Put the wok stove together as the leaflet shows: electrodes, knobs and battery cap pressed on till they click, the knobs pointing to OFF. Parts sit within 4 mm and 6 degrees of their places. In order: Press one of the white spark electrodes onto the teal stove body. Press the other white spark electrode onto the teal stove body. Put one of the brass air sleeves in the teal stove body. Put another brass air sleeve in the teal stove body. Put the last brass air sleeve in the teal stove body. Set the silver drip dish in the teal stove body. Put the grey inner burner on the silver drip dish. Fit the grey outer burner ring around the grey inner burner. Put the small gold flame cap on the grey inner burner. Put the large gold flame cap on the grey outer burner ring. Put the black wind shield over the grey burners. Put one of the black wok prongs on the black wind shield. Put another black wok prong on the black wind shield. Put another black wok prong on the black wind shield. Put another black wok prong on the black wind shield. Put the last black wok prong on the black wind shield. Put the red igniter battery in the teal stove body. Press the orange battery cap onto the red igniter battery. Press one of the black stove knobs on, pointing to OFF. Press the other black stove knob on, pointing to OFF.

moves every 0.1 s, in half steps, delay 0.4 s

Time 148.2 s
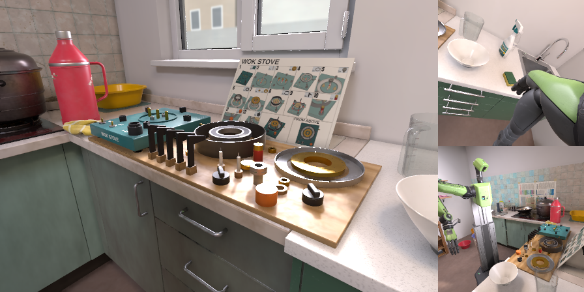C521 R556518248500600500590500544096t515488623i521606624m504606625r487607622e511408205

hold
Rm500498500
Ri498500500m500481499r500489501
Ri496500500m500456485r500458494
Ri495500500m502445462r502437467
Rm502460456r503450448
Ri498500500r502479458
Rr501496480
Rm500499494r500499493
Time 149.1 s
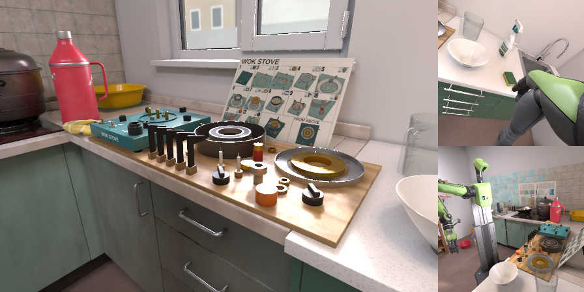C521 R556518248500600500590500544085t515488623i518605624m504572617r487576620e511408205

Rt500501500i500499500m500500495r500500495
R495504495t500509501i500491501r500501496
R488512487t500513501i500489501
R475526472499498504500t500514499i500485495
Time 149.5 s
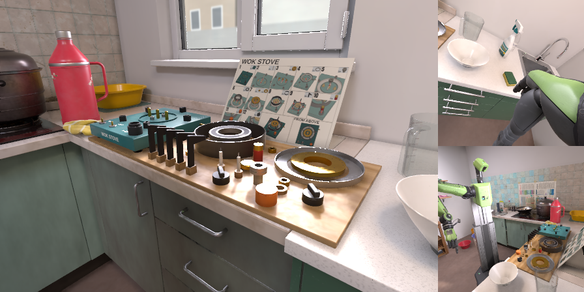C521 R556518248500600500590500543071t515488623i515605624m506543579r490540571e511408205

R460542455500496506500t500512493i500486489
R449554444500496506500t500513486i500486483
R441560438499496504500t501511485i501489488
R441560440499496504500t501511489i501490494
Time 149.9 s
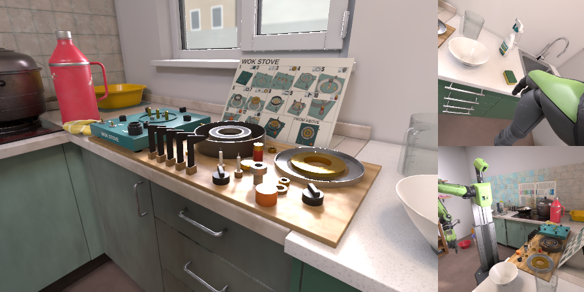C521 R554520245500600500590500544056t515498624i516595625m506544574r490540566e510409203

R445556445499496504500t501512495i501490499
R458544456i501490500
R471530471499498502500t501510499i501495500
R485516485t500503500i500499500
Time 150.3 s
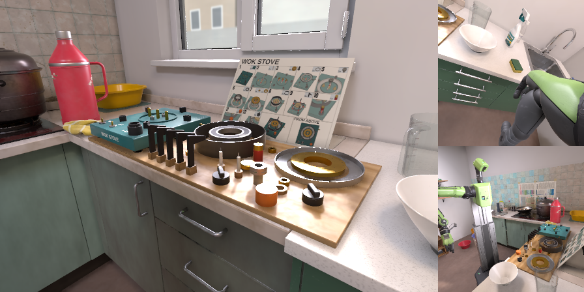C521 R542532233495600500589504546030t516515610i516576608m506544574r490540566e502420188

Rt500501498i501494497m500500499r500500498
Rt500498500i500498500m501500500r500499500
Rt500502500m500500501r500500501
Rt500502500i500498500m500500501r500500501
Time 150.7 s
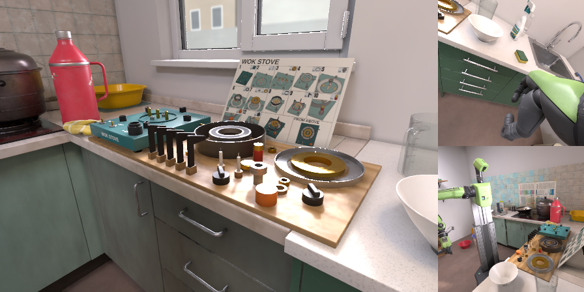C521 R534540224493600499587506548013t517527607i517566608m506543574r490540566e491431178

R498496501t501510496i502489495m500500498r500501498
R500484500t501502499i501497499m500501500r500500499e498484499
R500468500t500499501i499504501m500500501r500500501e499470498
R500452500r500500501e500458500
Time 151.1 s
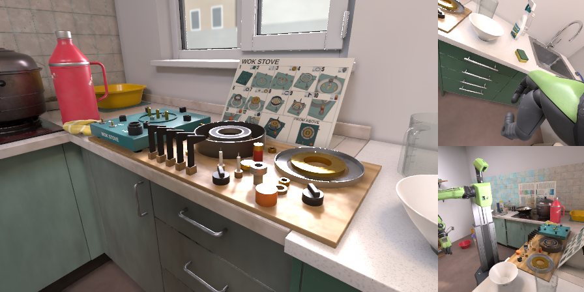C521 R534540224493600499587506548011t517528606i518564608m506543574r490540566e490431178

R498442501e500454500
R498444501i500501501e500456500
R497446497e500456500
R496450495501500502500e500458500
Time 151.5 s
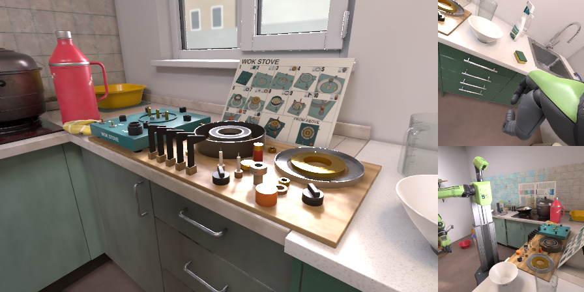C521 R534537224493600499587506548005t518532605i519560606m506544574r490540565e490428178

R496448495e500458500
R495450497e500458500
R495456497e498458499
R497472497e498470499
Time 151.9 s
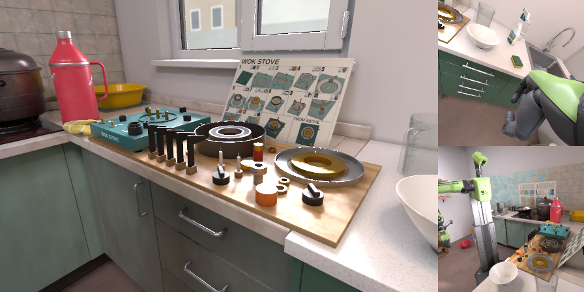C521 R534525225494600499588506548009t517530606i518564608m506543574r490540566e491417178

hold
hold
hold
hold
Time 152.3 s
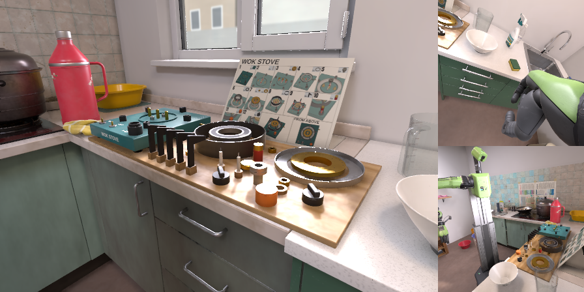C521 R534516224493600499587506548009t517530606i518564608m506543574r490540566e490408178

hold
B500500502
B500500509
B500500520
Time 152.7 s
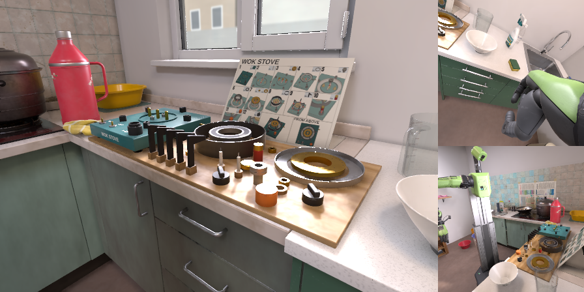C521 R534515224493600499587506548009t517530606i518564608m506543574r490540566e490406178

B500500531
R501498504 B500500542
B500500551
B500500559
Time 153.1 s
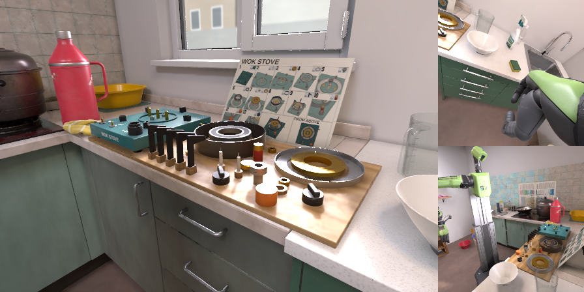C521 R534515226493600499587506550009t517530606i518564608m506543574r490540566e491406179

B500500565
R499498502 B500500571
B500500575
B500500577
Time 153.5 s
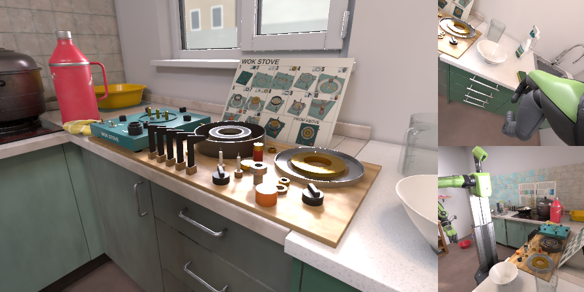C521 R541515244493600498579506561009t517530606i518564608m506543574r490540566e503406190

B500500578
B500500578
B500500576
B500500572
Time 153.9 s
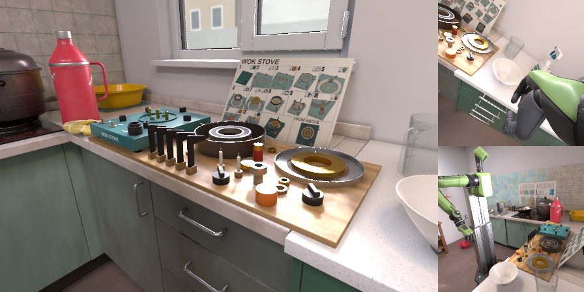C521 R545515274494600497564506577009t517530606i518564608m506543574r490540566e520406212

R500500500 B500500566
B500500559
B500500551
R499500498 B500500543
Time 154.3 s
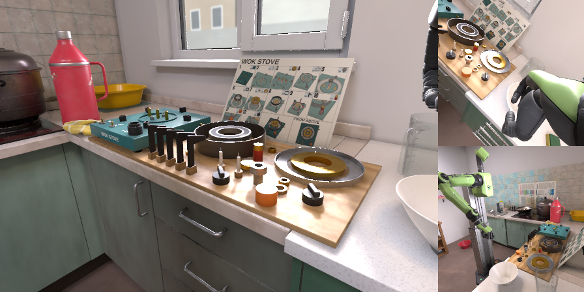C521 R542515307495600495544507589009t517530606i518564608m506543574r490540566e532406241

B500500533
B500500522
B500500511
R501500498 B502500506
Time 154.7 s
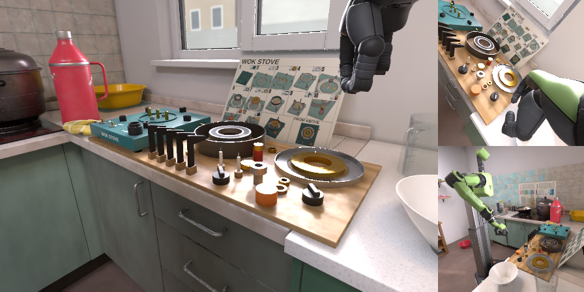C521 R535515330496600494528507596009t517530606i518564608m506543574r490540566e537406264

B506500512
B512500524
R500500506 B518501536
B523501547
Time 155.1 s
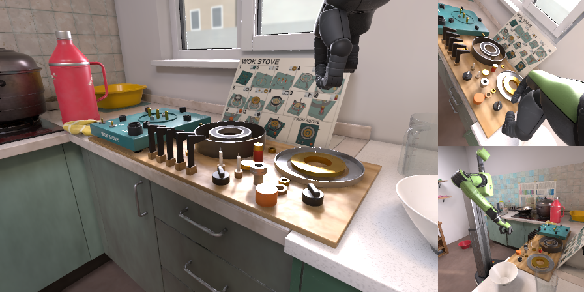C521 R532515337496600494522507597009t517530606i518564608m506543574r490540566e537406274

R498500509 B527501556
B531502564
B534502571
B537502573
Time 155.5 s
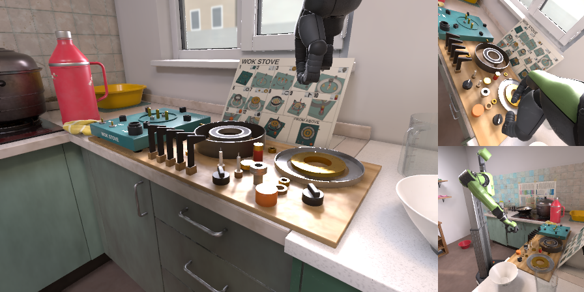C521 R528515352496600494514506599009t517530606i518564608m506543574r490540566e539406287

B538503575
B537503577
R496498501 B536503574
B535502568
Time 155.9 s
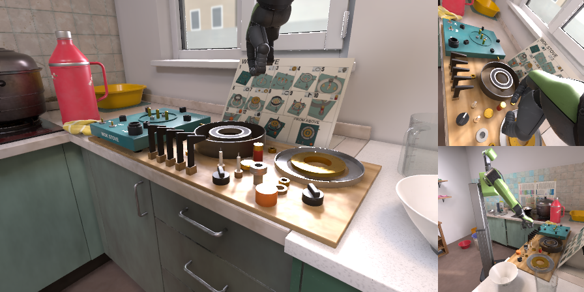C521 R513515389498600494494506600009t517530606i518564608m506543574r490540566e537406325

B532502563
B528502557
R501500498 B523501548
B518501536
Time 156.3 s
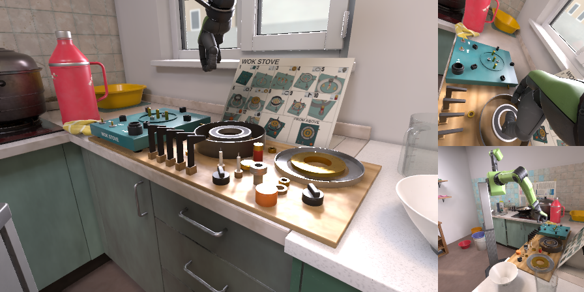C521 R487515428499600493471507595009t517530606i518564608m506543574r490540566e525406370

B512501525
B507501513
R505500495
hold
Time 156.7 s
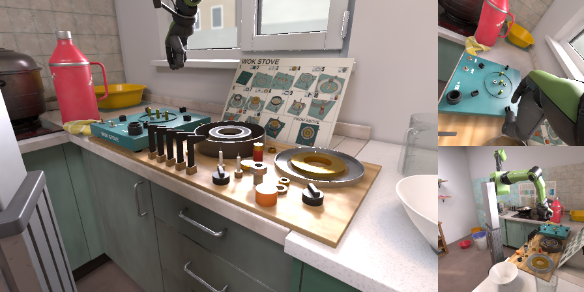C521 R466515448501600493457507590009t517530606i518564608m506543574r490540566e510406402

hold
R498498501
hold
hold
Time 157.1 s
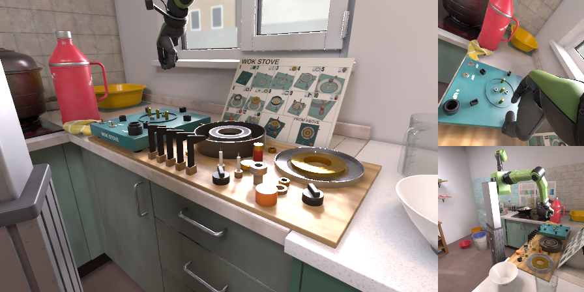C521 R459515454501600493453507588009t517530606i518564608m506543574r490540566e504406410

hold
hold
R506506492 B500500500
R516516483500498500500
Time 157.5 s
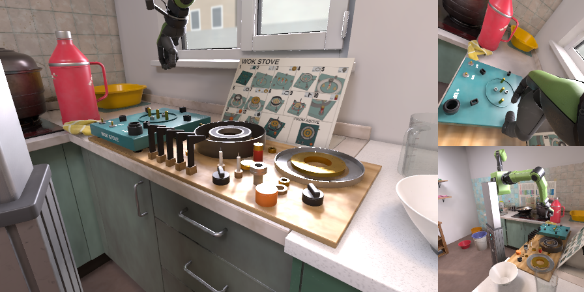C521 R459515454501600493453506588009t517530606i518564608m506543574r490540566e505406410

R531530468500496500500
R543542454499496502500
R550552442499494502500
R557556436500494500500
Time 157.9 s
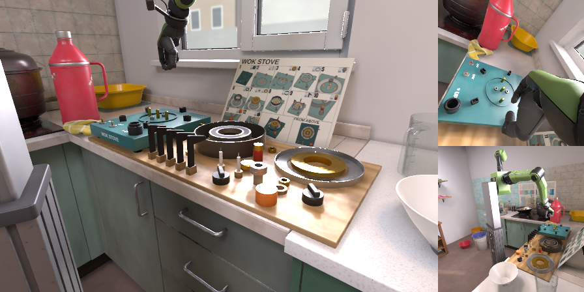C521 R460516453501600493453506588009t517530606i518564608m506543574r490540566e505407409

R556558434500494500500
R556556432501494502500
R555552430502494501500
R556550428504494499500
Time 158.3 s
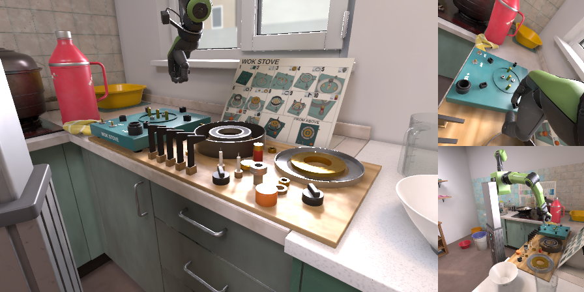C521 R469526442500600493449506586009t517530606i518564608m506543574r490540566e511416397

R556548426504494499500
R554546426504494501500
R551546423504496501500
R546544419504496499500
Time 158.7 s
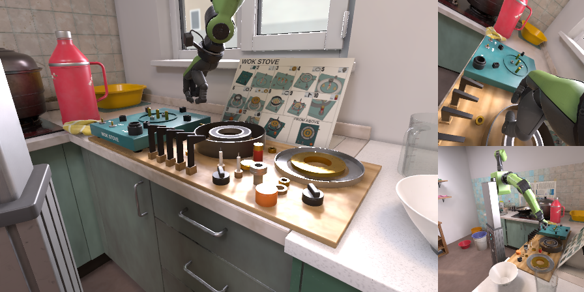C521 R482538427499600494445505584009t517530606i518564608m506543574r490540566e515427379

R531540418506496498500
R515536427506496498500
R504526447
R497514468502498499500
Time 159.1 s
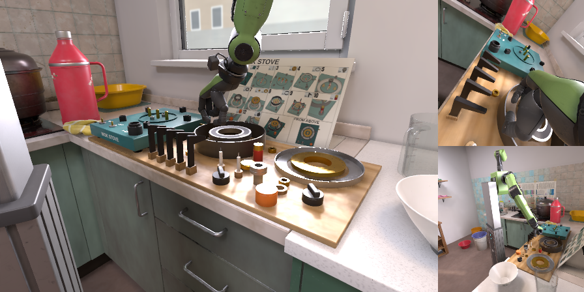C521 R494549410499600498442501582009t517530606i518564608m506543574r490540566e514435362

R496506487
hold
hold
hold
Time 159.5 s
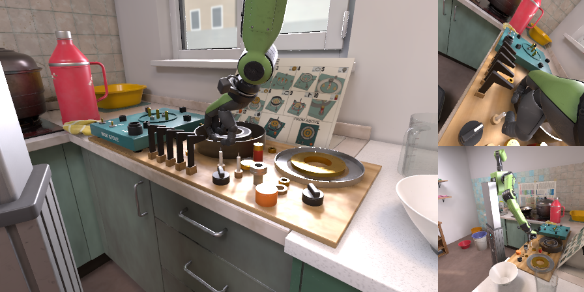C521 R497556397500600502440499580009t517530606i518564608m506543574r490540566e511442350

hold
hold
R502502499500504500500
R502506501500508500500
R503512503501514502500
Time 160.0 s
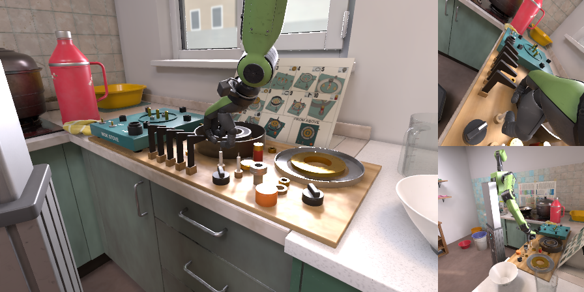C521 R496556396500600502440499580009t517530606i518564608m506543574r490540566e511442348

R505518505501518502500
R503524503501520502500
R500528500500520500500t500504500i500496500
R500524500500516500500t500505500i500495500
R498514501500510500500i500495500
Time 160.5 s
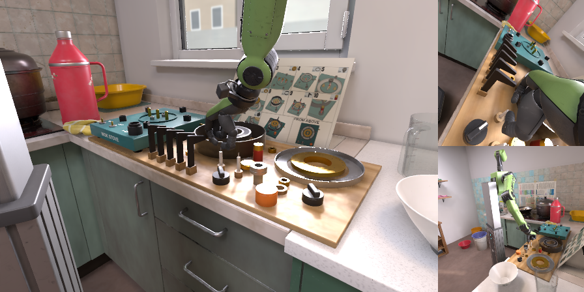C521 R497558396499600501444499583009t517530606i518564608m506543574r490540566e510444348

R500506500i501495500
R500502500i501495500
Rt500501500i500494499
Rt500502500i500494499
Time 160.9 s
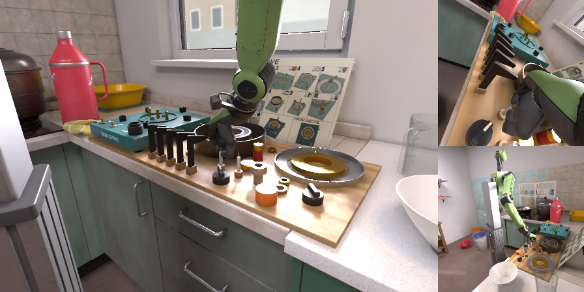C521 R497563396498600501456498590005t517533606i518562608m506543574r490540566e506450345

Rt500500499i500498499
Rt501505496i501495496m500500498r500500498
Rt502511494i502490493m500500497r500500497
R500494500502496499500t502514492i503487491m500500497r500500497
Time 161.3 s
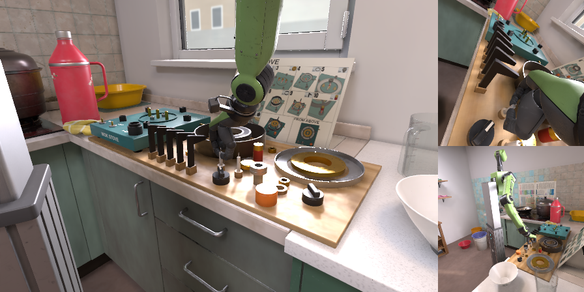C521 R497564396498600501458498591000t517535606i519556608m506543574r490540566e505451345

R500486500502492499500t502513493m500500497r500500497
R499476498499486498500t502514493i501486491m500500497r500500497
R499466504499482498500m500500497r500500497
R496454530496486501500m500500497r500501497
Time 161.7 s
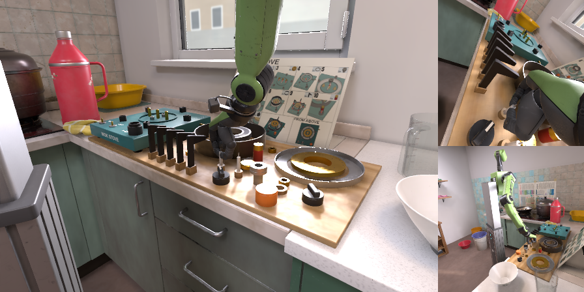C521 R497564396498600501458498591000t518536605i520554607m506543573r490541564e505451345

R489448557491496505500m500500497r500501497
R479452579491506505500
R469460588492514502500m500500497r500501498
R461466588498522501500
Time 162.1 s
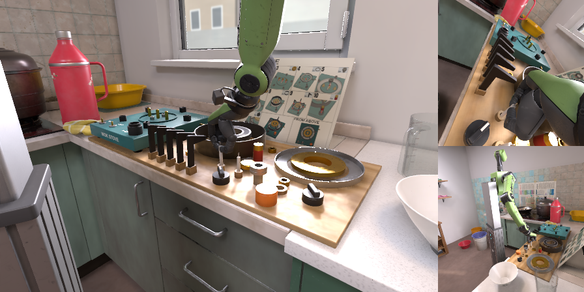C521 R497559397499600501449499586000t517536605i519554608m506543569r490541560e509446347

R456472587504526499500
R451480585510526497500m500501499r500501499
R449486585513528496500
R449494585517530495500
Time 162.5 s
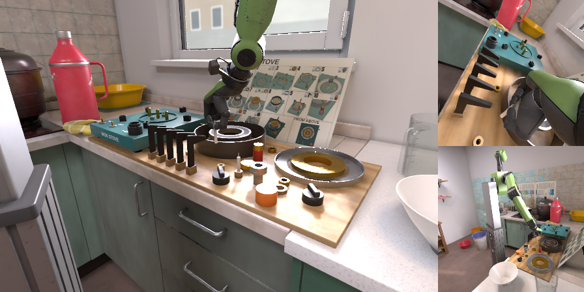C521 R493549412496600494451503587000t517536605i519554608m506543565r490542557e514437361

R447500586517530495500
R443502585517528493500
R443504587512528492500
R447506590509528495500
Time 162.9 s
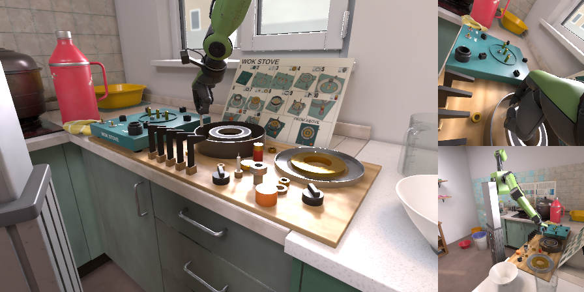C521 R483544431497600501470498595000t517536605i519554608m506544563r490543556e512440366

R450506595505526496500
R453502599501524498500
R457500597498524499500
R456500594494522502500
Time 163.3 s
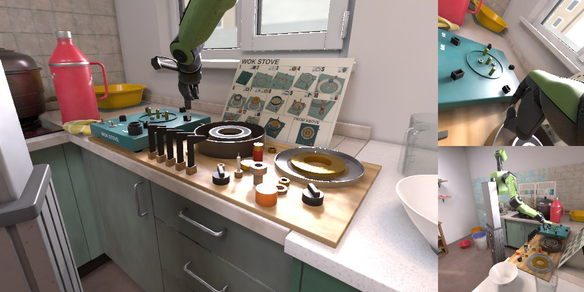C521 R472544450504599512491488599000t517536605i519554608m506544563r490543556e500460364

R451500591491520505500
R448500579489518505500
R449500562490514507500
R460502541491510507500
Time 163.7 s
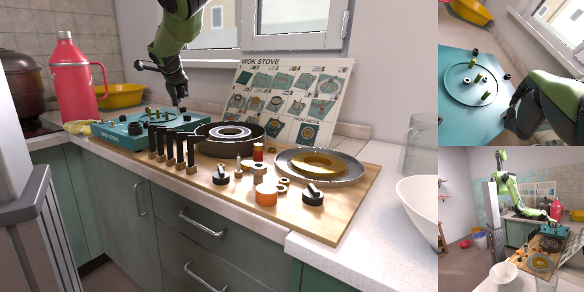C521 R461546471507599512510488599000t517537605i519554608m506544563r490543556e481476375

R475500522495506504500
R490498509
hold
R499500498
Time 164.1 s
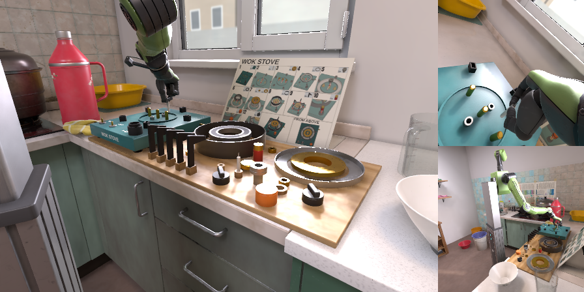C521 R451546486505600504523495597000t517537605i519554608m506544563r490543556e462480393

hold
R500500500500500500500
R500500500
hold
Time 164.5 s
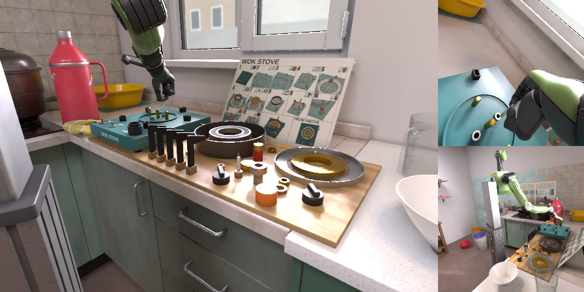C521 R446546490502600500526499596000t517536605i519554608m506544563r490543556e457480397

R498500499502500501500
R498502499507498504500
R498502499510496506500
R498502499509496504500
R498504499505498503500
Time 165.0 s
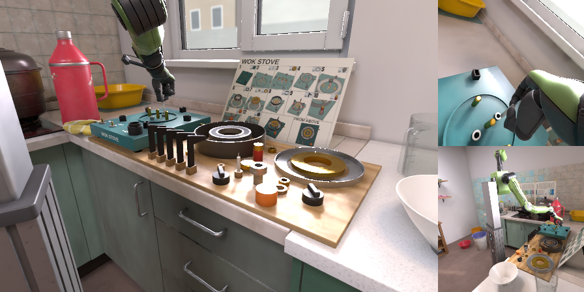C521 R446546490502600500526499596000t517536605i519554608m506544563r490543556e457480397

R500506500502500501500i504485490m500501499
R498504501
hold
hold
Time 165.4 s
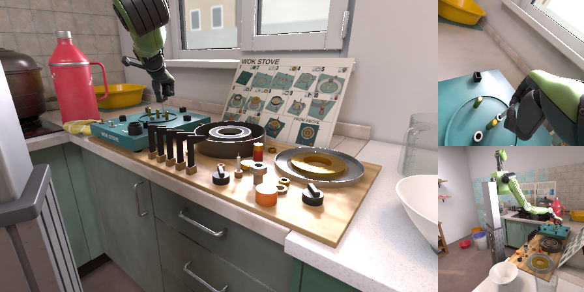C521 R445547490499600507524494597000t517536605i519554608m506544563r490543556e459481394

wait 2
R500502500
R500504500
R499506498
R499506498
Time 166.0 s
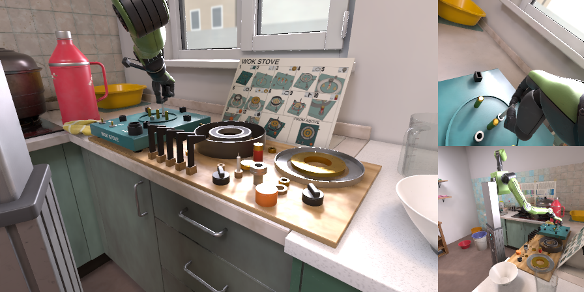C521 R445548490498600507524494597000t517536606i519554608m506545562r490543556e459481394

R500506500500500500500
R500506500
R500506500
R500506500
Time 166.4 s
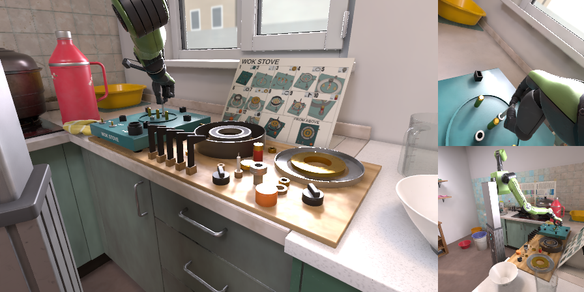C521 R445549490498600507524494597000t517536606i519554608m506545562r490543556e459481394

hold
hold
hold
R499492498
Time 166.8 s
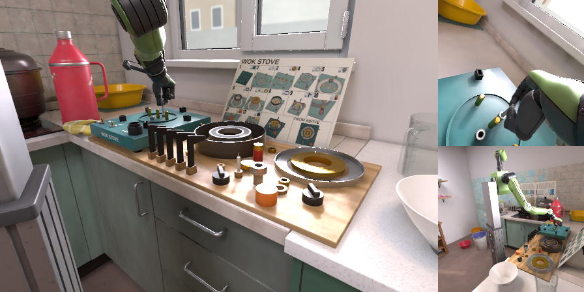C521 R445550490498600507524494597000t517536606i519554608m506545562r490543556e458481394

R499484498500502500500
R500482500500504500500
R498482501
hold
hold
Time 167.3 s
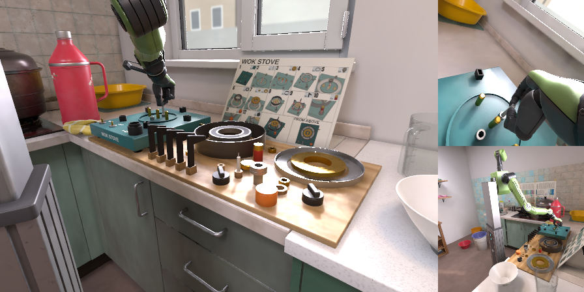C521 R445550490498600507524494597000t517536606i519554608m506545562r490543556e458481394

R500500500
Rt502513493i504485489
hold
R500502500
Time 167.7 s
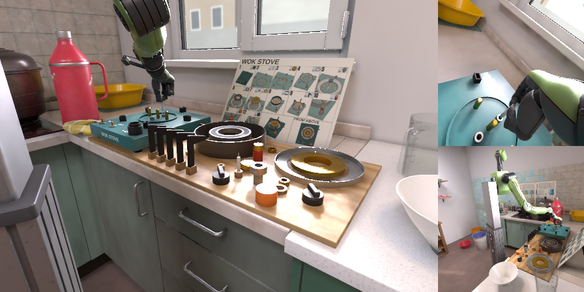C521 R445546490498600507525494597000t517536606i519554608m506545562r490543556e460481394

R501506502
R501508502
R500506500
R500506500
R500508500
R500506500
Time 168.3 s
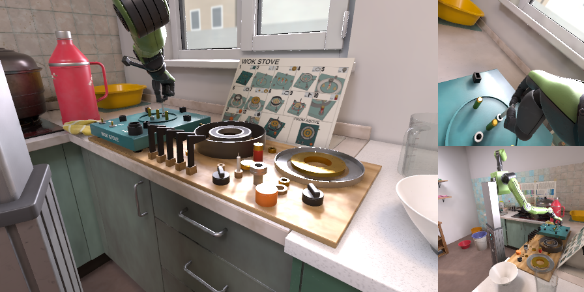C521 R445547490498600507526494596000t517536606i519554608m506545562r490543556e459481394

R499506498499500498500
R500506500
R498506501500500500500
R498504501
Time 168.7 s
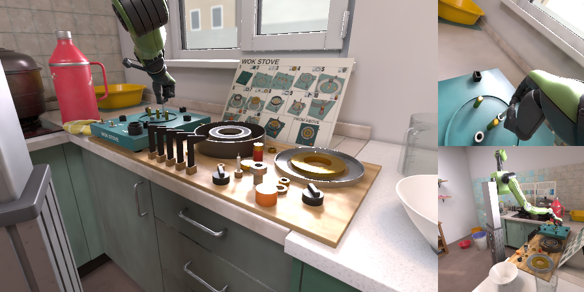C521 R445549491498600507525494597000t517536606i519554608m506545562r490543556e459481395

R500502500
hold
hold
R499504498t502515492i504483487
